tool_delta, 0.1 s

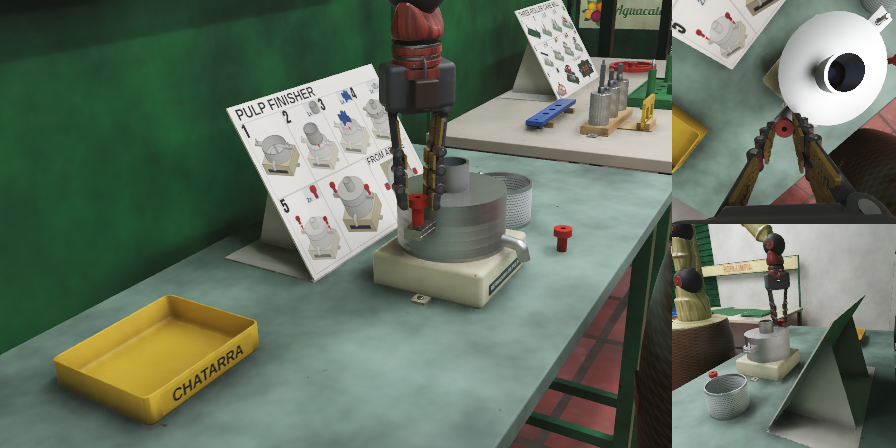R 95 338 953, 0 100 1, 98 0 19, 27. Base. Camera 510, -2 37 93, 100 5 0

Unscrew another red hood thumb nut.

R500501500499499447491 B500500500
